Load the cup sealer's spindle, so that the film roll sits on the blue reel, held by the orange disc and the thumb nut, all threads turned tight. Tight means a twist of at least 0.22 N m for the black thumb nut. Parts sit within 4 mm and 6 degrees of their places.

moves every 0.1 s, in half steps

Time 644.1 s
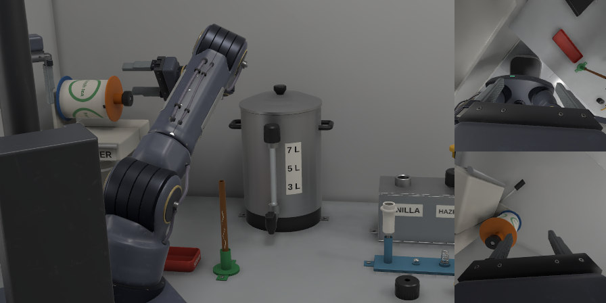C517 R439589693403500523487418444075e497561606 L402580588500600500590500543110e361529521

done
